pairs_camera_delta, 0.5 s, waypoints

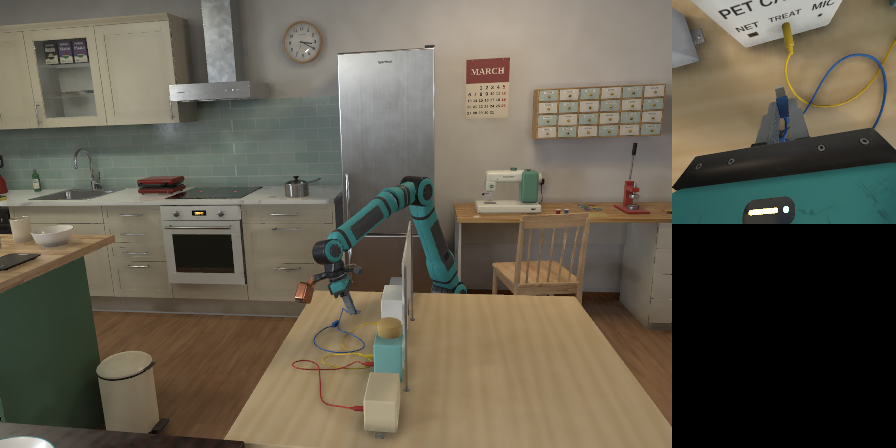R 55 300 1808, 38 91 14, -18 22 -96, 14. Base. Camera 776, -4 -97 -22

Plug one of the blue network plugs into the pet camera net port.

position x=+58 y=+24 z=+20 rotation rx=+0.1 ry=-0.1 rz=+0.1 grip=-6 | base forward=+0 left=+0 turn_left=+0.0
